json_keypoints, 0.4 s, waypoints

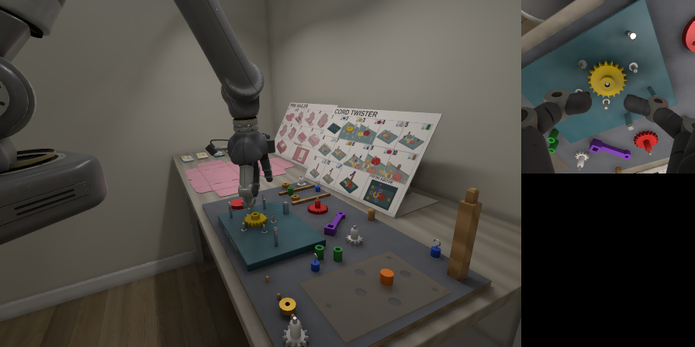R 444 -183 98, 0 -1 -100, 91 41 -1, 36, tips 0 -31 157, 30 125 157, 0 29 160, -30 124 157. Base. Camera -63 -547 374, 79 52 -32, 53 -85 -8
{"arm": {"points": [444.6, -182.3, 218.1, 418.4, -194.9, 98.3, 469.7, -171.7, 97.9], "thumb": [0.0, -31.0, 157.4], "index": [30.3, 124.7, 157.1], "middle": [0.0, 28.6, 159.9], "ring": [-30.3, 124.4, 157.2]}, "base": [0.0, 0.0, 0.000]}

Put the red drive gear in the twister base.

{"arm": {"points": [444.3, -182.4, 231.6, 418.0, -195.0, 111.8, 469.4, -171.7, 111.4], "thumb": [0.0, -31.0, 157.9], "index": [30.3, 123.7, 157.9], "middle": [0.0, 28.9, 160.0], "ring": [-30.3, 124.0, 157.6]}, "base": [0.0, 0.0, -0.001]}
